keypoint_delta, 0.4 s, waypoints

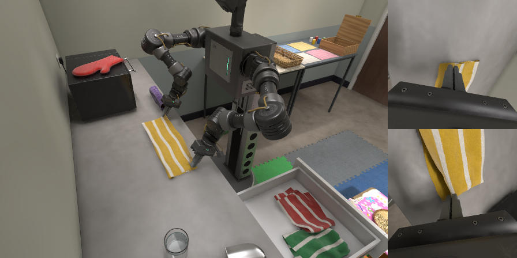R -177 798 1129, -48 85 -22, -77 -53 -37, 2. L 2 797 730, -48 85 -23, -77 -53 -36, 2. Camera 1739, 0 63 78, 100 0 0

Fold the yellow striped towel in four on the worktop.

R500500500517512508483489491 L500500500483489492516512508
